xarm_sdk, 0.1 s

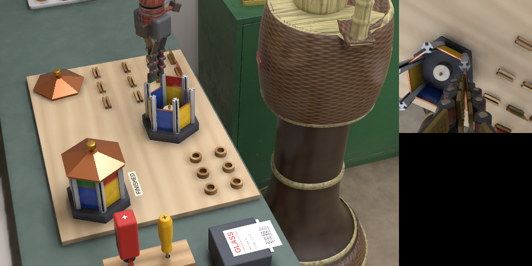R 526 184 1083, 1 0 -100, 66 -75 0, 2. Base. Camera 564 1667 2111, -8 -76 -65, -99 11 0
arm.set_servo_cartesian([526.2, 183.6, 1083.1, 179.7, -0.3, 41.2])
arm.set_gripper_position(12)
base.move(0.0, 0.0, 0.0)

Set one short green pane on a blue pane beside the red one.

arm.set_servo_cartesian([526.2, 183.6, 1061.8, 179.8, -0.2, 41.2])
arm.set_gripper_position(0)
base.move(0.1, 0.0, 0.0)
